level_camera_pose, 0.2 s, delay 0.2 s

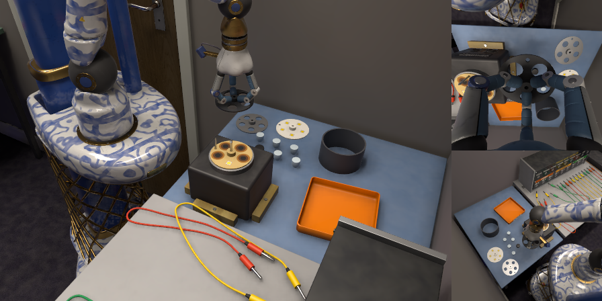R 14 574 862, 0 100 -1, 83 1 55, 17, tips 0 -17 132, 14 7 132, -14 8 132. Base. Camera 1516, -1 65 76, 100 1 0
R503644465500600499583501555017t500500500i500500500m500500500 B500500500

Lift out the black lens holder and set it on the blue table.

R504665475500600500583500555002t500503498i494498497m507497496
